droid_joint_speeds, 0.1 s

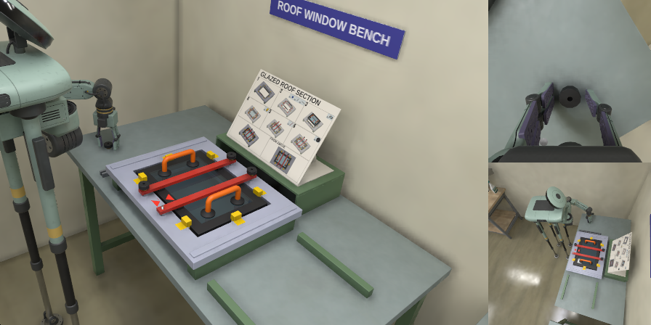R joints -103 94 83 138 -98 -92 105, 493 173 22, 0 0 -100, -62 78 0, 55. Torso joints 604. Base. Camera -286 -1256 953, 64 55 -53, 69 -72 8

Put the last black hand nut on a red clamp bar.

[0.01, 0.00, 0.01, -0.01, 0.01, 0.00, 0.00, 0.79, 0.000, 0.000, 0.000, 0.00]
